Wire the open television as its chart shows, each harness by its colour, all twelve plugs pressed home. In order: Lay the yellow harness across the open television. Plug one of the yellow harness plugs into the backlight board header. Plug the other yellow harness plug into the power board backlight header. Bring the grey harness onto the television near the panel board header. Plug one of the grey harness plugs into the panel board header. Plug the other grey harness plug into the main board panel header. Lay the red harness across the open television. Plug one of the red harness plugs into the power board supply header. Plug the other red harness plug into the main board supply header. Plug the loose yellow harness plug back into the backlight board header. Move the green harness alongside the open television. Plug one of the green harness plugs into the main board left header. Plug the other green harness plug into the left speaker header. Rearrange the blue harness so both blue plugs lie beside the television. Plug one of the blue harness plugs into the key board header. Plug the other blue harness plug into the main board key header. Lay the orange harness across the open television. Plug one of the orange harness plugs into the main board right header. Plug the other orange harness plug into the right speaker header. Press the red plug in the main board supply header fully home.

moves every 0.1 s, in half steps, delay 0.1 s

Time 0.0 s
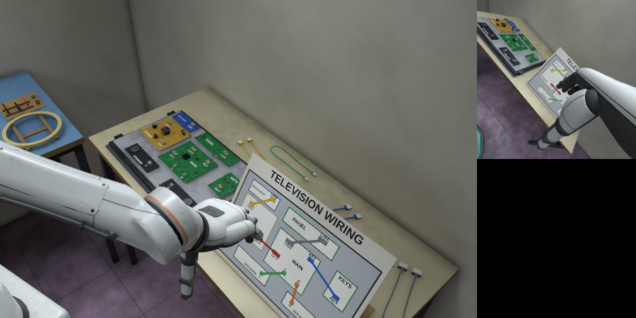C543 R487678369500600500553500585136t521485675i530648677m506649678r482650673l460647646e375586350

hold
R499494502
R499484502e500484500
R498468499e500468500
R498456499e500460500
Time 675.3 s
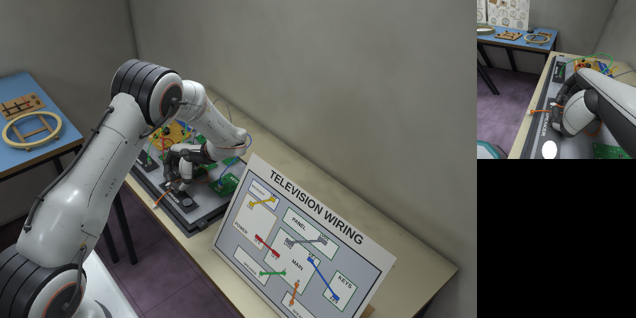C543 R449736475460589478452500588000t525552654i526580657m509563594r486560584l470557576e460604401

R499504496r500499501
R499506496
hold
hold
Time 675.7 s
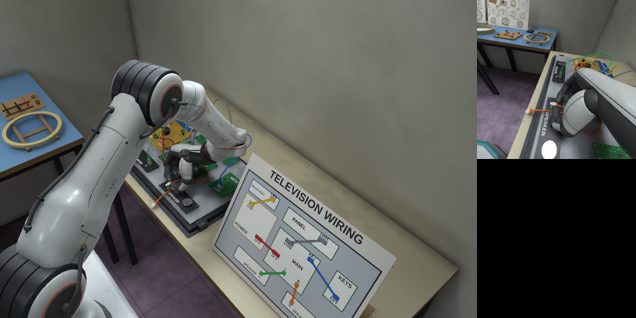C543 R449736475460589478452500588000t526552654i526580657m509563595r486559585l470557577e461605401

hold
hold
hold
R496504495
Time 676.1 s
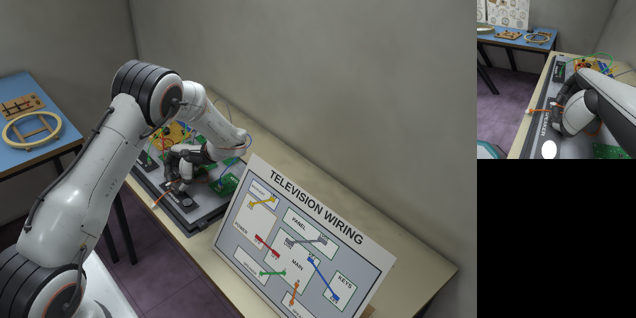C543 R449736475460589478452500588000t526552654i526580657m509563595r486559585l470557577e461605401

R495504494m500500501r500500501l500500501
hold
R495506494
hold
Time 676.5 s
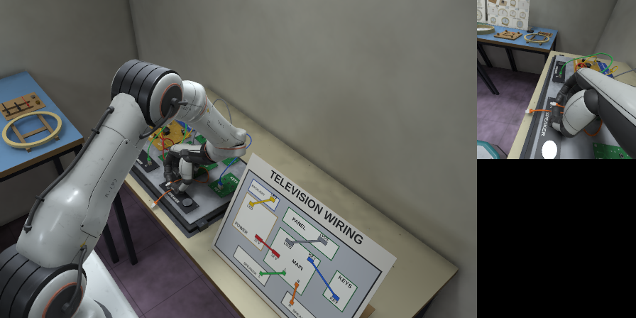C543 R449736475461589478452500588000t525552654i526580657m509562596r486559586l469557578e460604401

hold
R496498495t500504499i501496498
R499490498502500499500t500506498i501494497m500500497r500501497l501501498
R498484501506500495500m500500496r500501496l501501497
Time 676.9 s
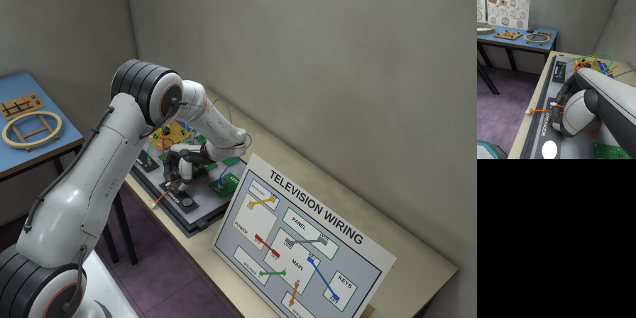C543 R449736475461589478452500588000t525552654i526579657m509562596r486559586l469557578e460604401

R498478501511500488500t500504499i500496498m500500496l501501497
R498476504517500477500t501505498i501496498m500501497r499501497l500501497
R498480504524500467500t500506498i501495498m500501497r499501497
R500484503526500462500i501494497m500501498r499502498l500501498
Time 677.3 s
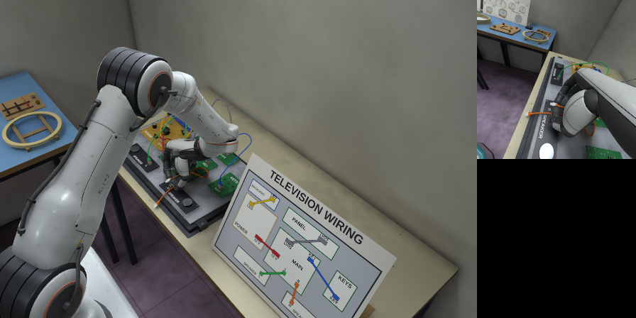C543 R450732477476597491452496587000t525552654i526579657m509563590r485560581l469559573e455594396

R501488502526498462500
R502490499524498464500r500501499
R502490499521500469500
R502490499519498473500
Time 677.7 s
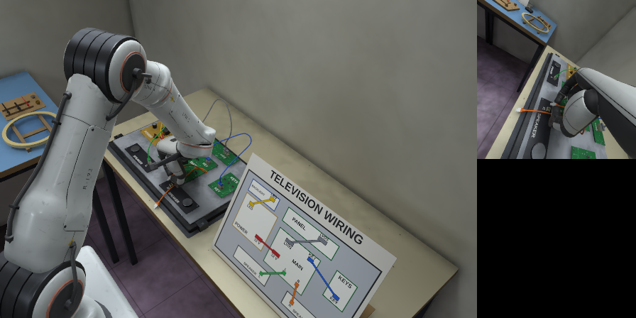C543 R451730478502600508450494587000t524552654i526579657m509564589r485561579l469559572e447584391

R502492499518498475500
R502494499516498476500
R500494500515498477500
R500492500516500479500t501505498i501495498
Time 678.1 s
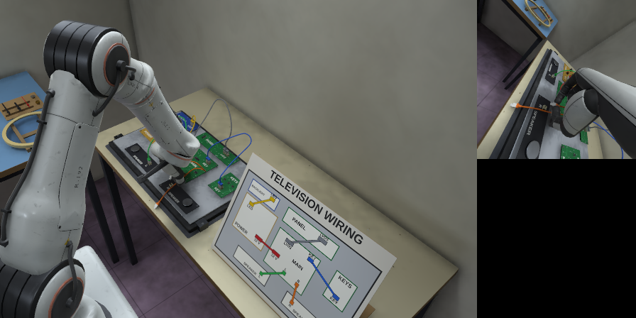C543 R453728479519596520448492585000t524552654i526579657m509564589r486561579l469559572e443580388

R503492500516500479500i501494497
R504496502515498477500i501495497
R504496505516498476500i501494497
R505496506518500475500
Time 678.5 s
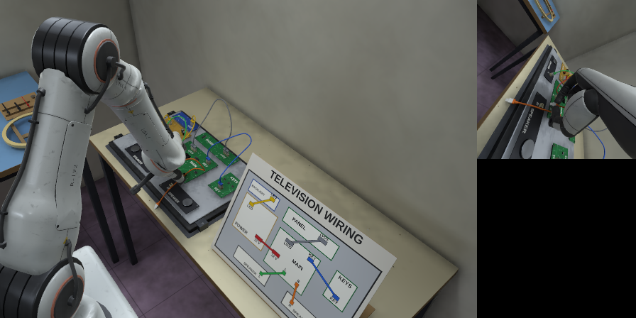C543 R454727481534588532446491584000t525552654i526579657m509564589r486561579l469559572e439580388

R507496505521500472500
R508498506523500468500
R509498508524500464500
R513498510526500462500
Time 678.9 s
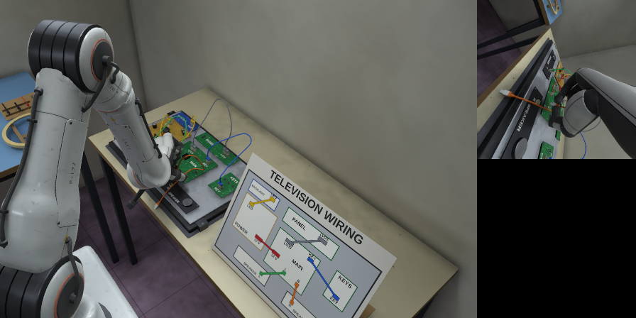C543 R456726483550575543444490583000t525552654i526579657m509564589r486561579l469559572e437581391

R513500510524500464500
R512506511520500468500
R509508514518500472500
R505508512513500481500
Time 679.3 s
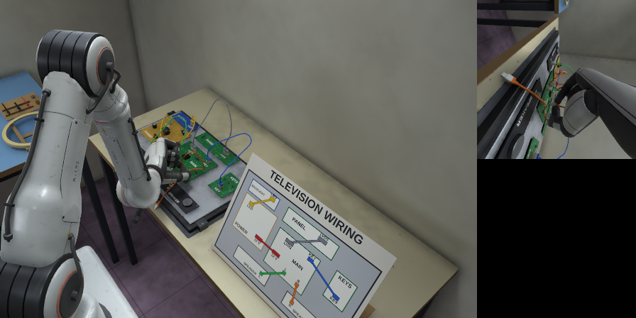C543 R460726487567550554442491581000t525552654i526579657m509564589r486561579l469559572e434592402

R504508507508500488500
Rt500504498i501496498
R500500500t500502499i500497499m500500501r500500501l501500501
Rm500499503r500499503l501499503
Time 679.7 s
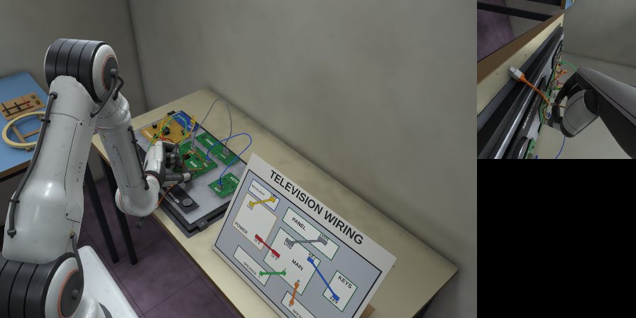C543 R460727488570544556441491581000t524552654i526579657m509564590r486561580l469559572e434596405

Rm500499504
Rr500499503l501499503
hold
hold
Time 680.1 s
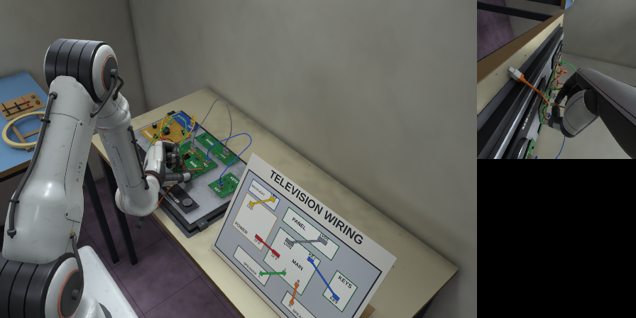C543 R460727488570544556441491581000t524552654i526579657m509563593r486560584l469558576e434596405

hold
Rm500500502
hold
hold
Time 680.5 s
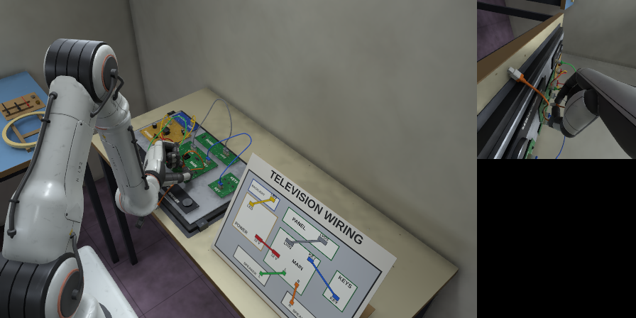C543 R460727488570544556441491581000t524552654i526579657m509562595r486560584l469558576e434596405

R500502497498492504500t500504499i501496498
R500506500495486507500t500505498i501495497m500501498r500500498l500500499
R502508499m500501496r500501497l500501498
R500506500500498503500t501506497i501493496r500501497l500501497
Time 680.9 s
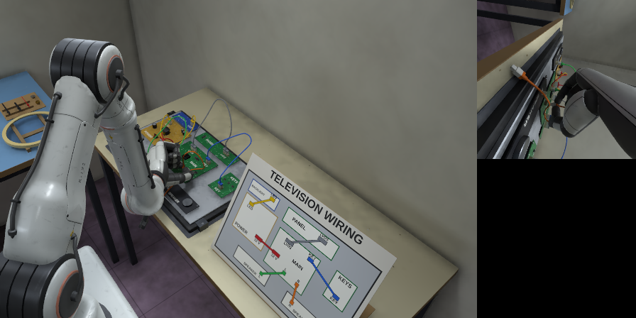C543 R460728489565547559437491577000t524552654i526579657m509563593r486560582l469558575e437595404

R500504497t501505498i501495497m500501497r500501497
R500500497i501495498
Rm500500498l501501499
hold
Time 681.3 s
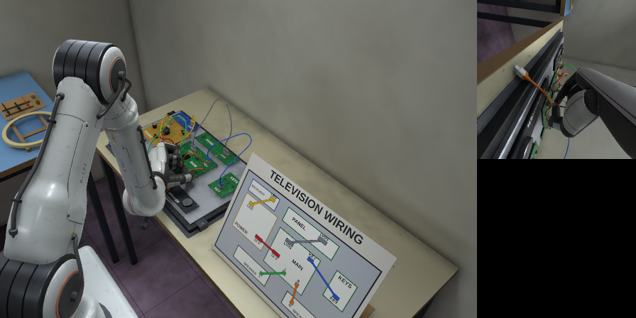C543 R460729489565548559437491577000t524552654i526579657m509564590r486561580l469559573e437596404

hold
R500500494509500498500
R499502493515502496500
R499504493510502497500i501494497
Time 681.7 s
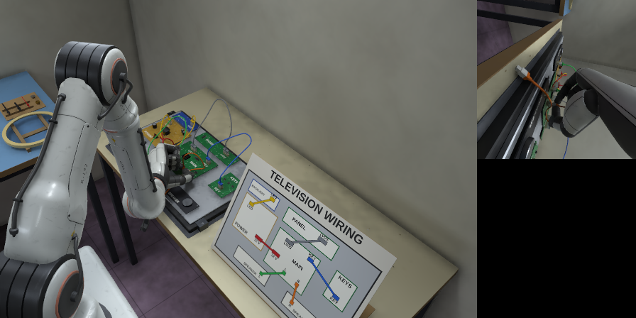C543 R460729488566544561437487577000t524552654i526579657m509564589r486561580l469560572e437599406

R500502497t501506497i501493496
R500502497503500500500t501505498i501494497
R500504497i501495497
Ri501494497
